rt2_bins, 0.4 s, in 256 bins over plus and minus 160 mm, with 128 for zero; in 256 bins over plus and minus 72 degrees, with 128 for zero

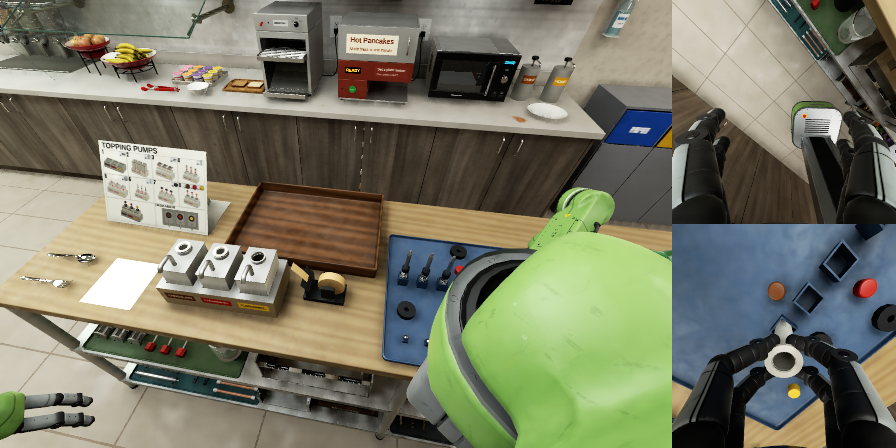R 180 -765 123, 0 0 -100, 100 -9 0, 5, tips 19 -11 145, 18 10 144, -18 11 144, -18 -12 144. L 469 317 190, 0 0 -100, 0 -100 0, 126, tips 18 74 147, 18 -74 147, -18 -74 147, -18 74 147. Base. Head -35 45. Camera 99 -49 801, 58 -40 -71, -57 -82 0

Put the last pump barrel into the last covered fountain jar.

0 128 127 171 128 128 128 255 127 127 128 128 128 128 128 128 128 128 128 128 128 128 128 128 128 128 0 128 128 128 128 128 128 128 128 128 128 128 128 128 128 128 128 128
